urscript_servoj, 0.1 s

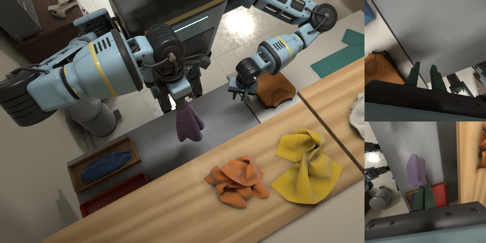R joints 139 39 -92 125 113 -90 -3, 334 -132 459, 20 0 -98, 98 -1 20, 2. L joints 83 47 -100 134 64 -83 50, 283 171 131, 0 0 -100, -65 -76 0, 26. Torso joints 496. Base. Camera 610 -234 1045, -35 13 -93, 47 88 -6
servoj([2.4311, 0.6739, -1.6117, 2.1897, 1.9799, -1.5671, -0.0532]) # right
rq_move(249) # right
servoj([1.4557, 0.8141, -1.7405, 2.3386, 1.1110, -1.4442, 0.8682]) # left
rq_move(195) # left
set_torso([0.496])
set_base([0.000, 0.000, 0.0000])

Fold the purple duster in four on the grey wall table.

rq_move(248) # right
